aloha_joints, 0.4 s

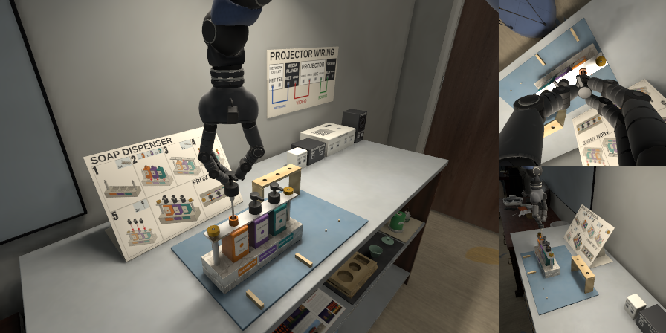R joints 132 -10 -106 91 -66 39 131, 609 318 1100, 4 0 -100, 47 88 2, 12, tips 0 -18 177, 15 17 178, -15 15 178. Torso joints 582. Base. Camera 165 552 1341, 77 -48 -42, -54 -84 -3
[2.306, -0.169, -1.847, 1.583, -1.148, 0.678, 2.287, 0.08, 0.000, -0.018, 0.177, 0.015, 0.017, 0.178, -0.015, 0.015, 0.178, 0.582, 0.000, 0.000, 0.000]

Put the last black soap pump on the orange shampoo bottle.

[2.256, -0.174, -1.870, 1.620, -1.110, 0.609, 2.328, 0.00, 0.000, -0.009, 0.174, 0.015, 0.011, 0.176, -0.015, 0.007, 0.175, 0.582, 0.000, 0.000, 0.000]
